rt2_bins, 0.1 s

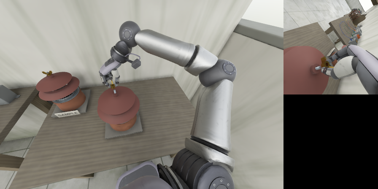R 446 -38 311, 0 -1 -100, 15 99 -1, 6, tips 13 26 104, 13 52 105, 6 38 54, -8 35 48. Base. Camera 123 -33 585, 61 -27 -75, -40 -92 0

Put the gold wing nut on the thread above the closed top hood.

0 128 128 128 128 128 128 255 128 128 128 128 128 128 128 128 128 128 128 128 128 128 128
